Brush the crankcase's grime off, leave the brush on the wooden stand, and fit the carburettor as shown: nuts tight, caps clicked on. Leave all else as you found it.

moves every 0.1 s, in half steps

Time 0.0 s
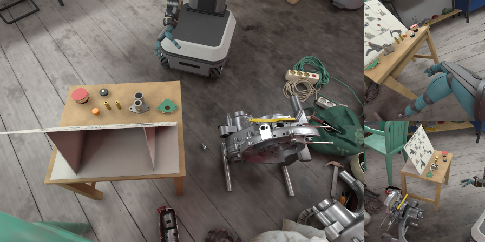C561 R487672435538547420408532476080t513490603i518589604m503590605e492566477

hold
R500498496501498503500
R504490482505494509500
R513476455511484519500
R528454423517472530500e549440490
R553430394524458542500e570414493
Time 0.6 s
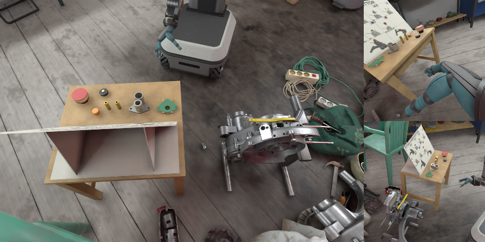C561 R489670430539554425408526470080t513490603i518589604m503590605e496562476

R583402373527446550500e592394502
R622374365529436556500e610380515
R662350373528428553500e619374534
R698332395526422548500e618376554
R720324428520418541500e608386571
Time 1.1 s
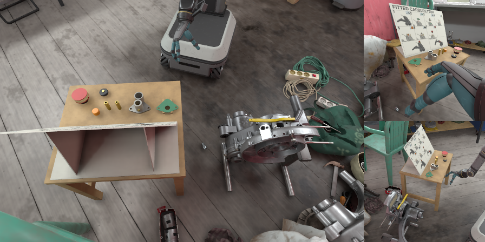C561 R512647406540579455423503437080t513490603i518589604m503590605e516540479

R726330463518418533500e589402582
R709346493513424524500e568420581
R674372512510436516500
R625408517506452510500
R571448514
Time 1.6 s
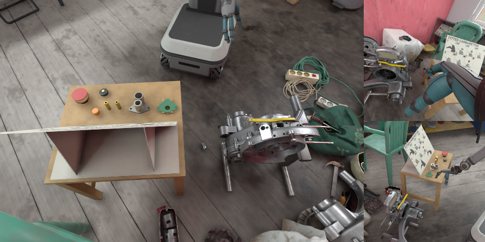C561 R550619404541589482460500408080t513490603i518589604m503590605e530524493

R531476508501486503500
R512490503500494500500
hold
hold
hold
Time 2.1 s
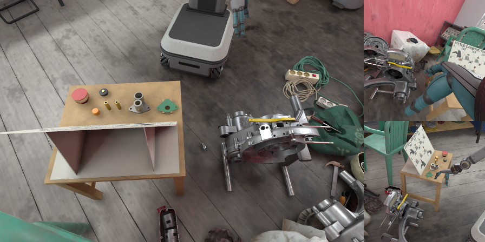C561 R554616405541590485466500406080t513490603i518589604m503590605e530523495

hold
Rm500497500
Ri498500500m500480498
Ri496500500m500457483
Ri496500500m501453463
Ri497500500m502469463
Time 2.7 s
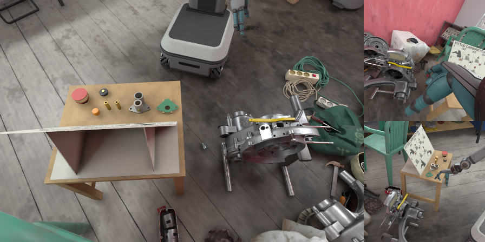C561 R554616405541590485466500406066t513490603i515589604m504548589e530523495

hold
hold
Rm500499495
hold
R498506499e500508500
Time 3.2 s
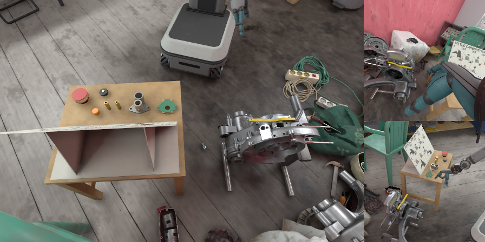C561 R554616405541590485466500406061t513489603i513589604m505537563e530523495

R498520499e500520500
R498538499e500538500
R500554500e499552497
R499568502e499562493
R499566502e498562495
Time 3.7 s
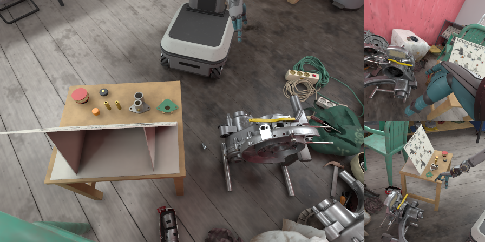C561 R554624405541590485466500406061t513489603i513589604m505537563e530530495

R497564501e497560496
R498556499e500558500
R498558499e500558500
R498556499e500558500
R498554499e499556502
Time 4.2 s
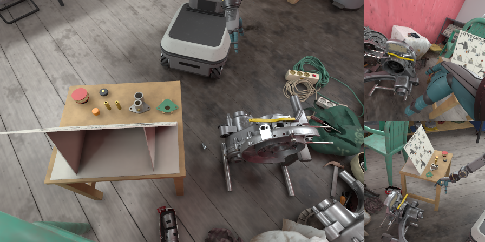C561 R554636405541590485466500406061t513489603i513589604m505537563e530542494

R498544499e501552507
R500528500e503536508
hold
hold
hold
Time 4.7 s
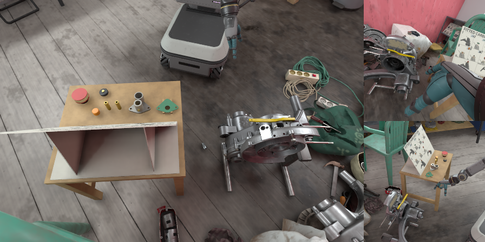C561 R554641405541590485466500406061t513489603i513589604m505537563e530548495

hold
B502500501
B510500506
R498500499 B521501514
B533501522
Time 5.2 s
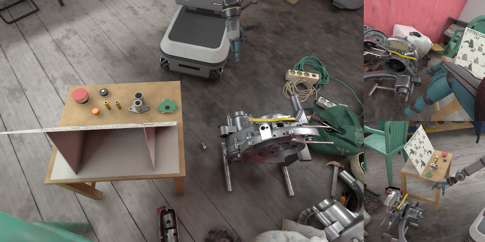C561 R557641400542590486468500405061t513489603i513589604m505537563e530548491

B544501529
B552502535
B559503539
B563503542
B566503543
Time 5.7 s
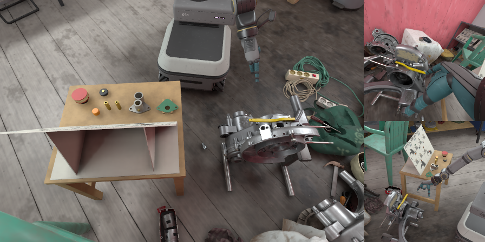C561 R570642376543590492482500402061t513489603i513589604m505537563e531548464

B566504543
B563504542
B558503539
B551502534
B542501528
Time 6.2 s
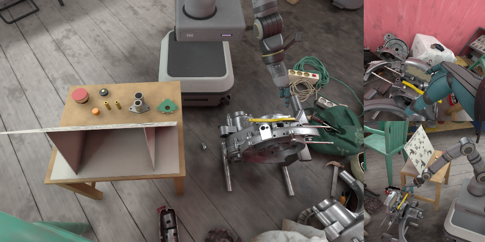C561 R587642352544590498496500400061t513489603i513589604m505537563e536548433

R499498502 B531501521
B520501513
B509500506
hold
hold
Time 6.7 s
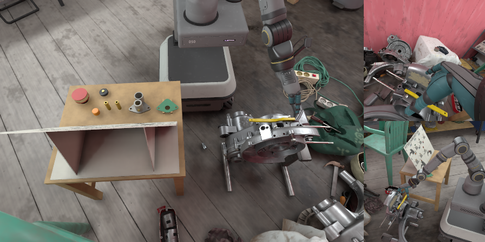C561 R592642348544590500500500400061t513489603i513589604m505537563e539548424

hold
hold
R500512496t500505501i500495501
R501522494t500509500i500490499
R502532490t500511496i500488494
R502536490t500513489i500487487
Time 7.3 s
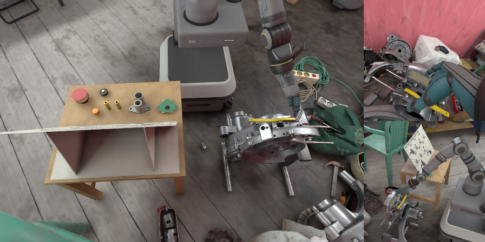C561 R592644347544590500500500400047t513498604i513578603m505537563e539550422

R503538488t500512487i500489488
R502540490t500511490i500490492
R504540491t501511495i501490498
R504540491500498500500t501510498i501489500
R503540488t501510499i500495500
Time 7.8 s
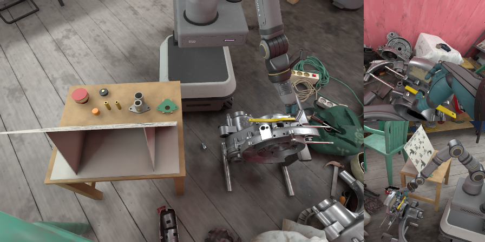C561 R593651345544590500500500400023t514514591i514563592m505537563e540554417

R503538488i501495500
R503538488t500501499i501495498m500500499
R502538490t499495500i500498500m501500500
R502538490t500499500i500499500
R502536490t501502501m500500501
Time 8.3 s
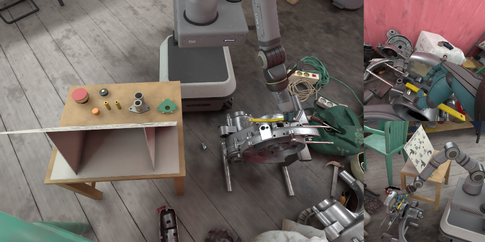C561 R593660343544590500500500400015t514519590i514556591m506537562e541560412

R502526492t501504500
Rt500505498i501495498m500500499
Rt501513495i503487494m500500497
Rt500501500i500501500m500500499
Rm500500501
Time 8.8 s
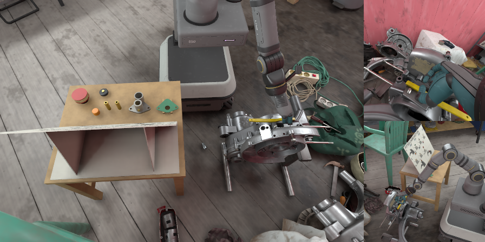C561 R594663342544590500500500400001t515529588i517548588m505537561e542562410

hold
R500502500
R506510501
R511520501
R515528501
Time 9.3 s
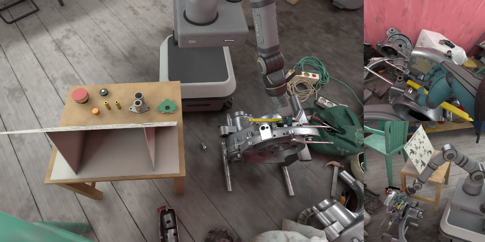C561 R595665342544590500500500400010t515524590i515556591m505537562e543563409

R515528501
R511522501
hold
hold
hold
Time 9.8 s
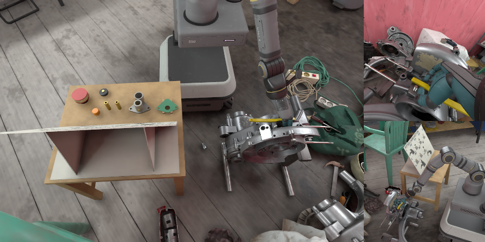C561 R597669342544590500500500400010t515524590i515556591m505537562e545566408

hold
Rt500504501i500496501
hold
Rt500504500i500496500
Ri501495500
Ri501495500
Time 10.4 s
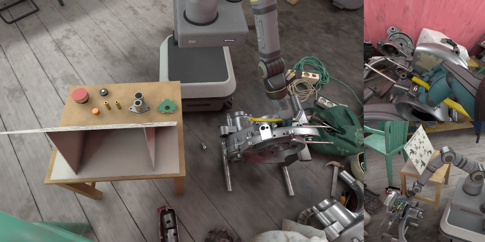C561 R597669342544590500500500400003t515528590i515550592m505537562e545566408

Rt500501500i501495500
Rt500498500i500499500
Rt501508495i501492494m500500499
Rt502517489i503484488m500500497
Rt503523484i505480483
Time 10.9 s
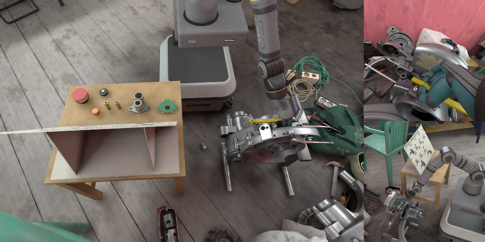C561 R597669342544590500500500400001t515529589i516547591m505537560e545566408

Rt503522486i505481485m500500497
Rt503523485i505479484m500500497
hold
Ri505478483m500500497
Rt504523483
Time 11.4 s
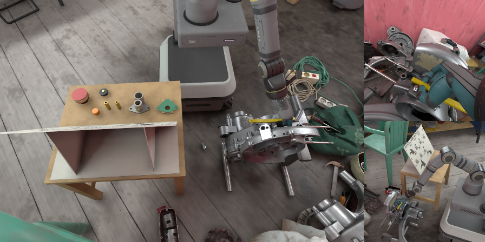C561 R597669342544590500500500400000t515529590i516547592m506537556e545566408

hold
Ri505478482m500500498
R500486500
R500464500
R493452510500508500500m500501498
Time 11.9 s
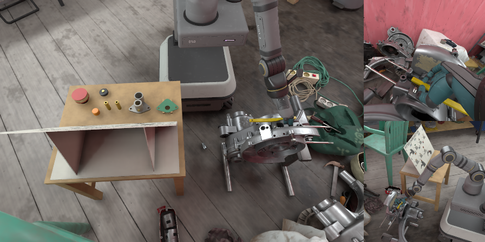C561 R597666342544590500500500400000t515529590i516547592m506537554e545565409

R480452528501524503500
R466468548503540504500
R456484561503556504500
R448496566502562505500
R446502567503566508500
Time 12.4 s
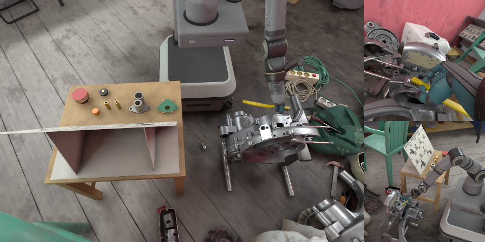C561 R590662352540591490471502404000t515529590i516547592m506538552e555557424

R442512566505564509500
R452506555502556505500e658606695
R471490542497544501500e637636696
R485478533493536501500e600640676
R484480534493538501500e563636647
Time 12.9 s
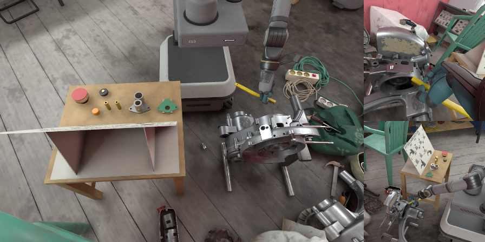C561 R581663362532593480441503419000t515529590i516547592m506538552e581573455

R470496544496548505500
R465514545497560507500
R469534536493566510500
R477554520489568515500
R488574503482568518500
